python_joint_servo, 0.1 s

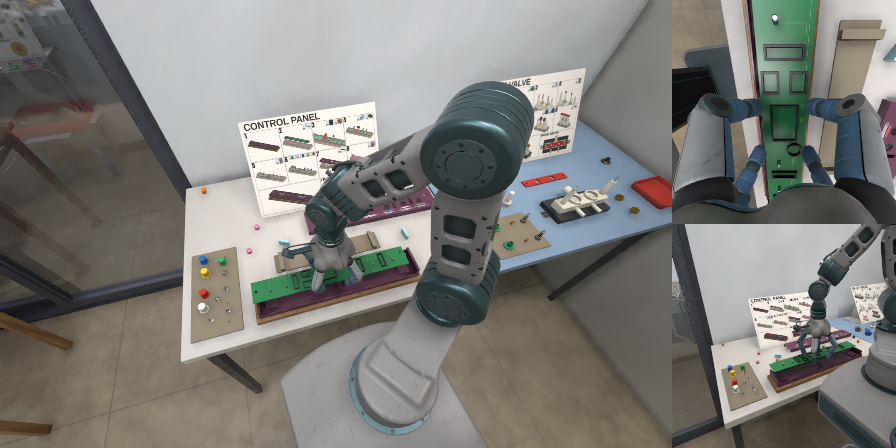R joints 61 -97 6 140 0 34 88, 348 5 84, 0 0 -100, 62 -79 1, 80, tips 0 -49 157, 50 0 157, 0 50 157, -49 0 157. Torso joints 595. Base. Head -23 52. Camera 9 135 759, 56 -24 -79, -39 -92 0
arm.servo_j([1.063, -1.696, 0.113, 2.437, 0.007, 0.591, 1.534])
arm.gripper.move(0.080)
arm.move_thumb(0.000, -0.049, 0.157)
arm.move_index(0.050, 0.000, 0.157)
arm.move_middle(0.000, 0.050, 0.157)
arm.move_ring(-0.049, 0.000, 0.157)
torso.move(0.595)
base.move(0.000, 0.000, 0.000)
head.move(-0.397, 0.915)

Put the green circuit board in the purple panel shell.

arm.servo_j([1.176, -1.777, 0.166, 2.390, 0.001, 0.588, 1.505])
arm.gripper.move(0.065)
arm.move_thumb(0.000, -0.042, 0.155)
arm.move_index(0.038, 0.000, 0.154)
arm.move_middle(0.000, 0.038, 0.154)
arm.move_ring(-0.036, 0.000, 0.154)
torso.move(0.596)
head.move(-0.395, 0.915)
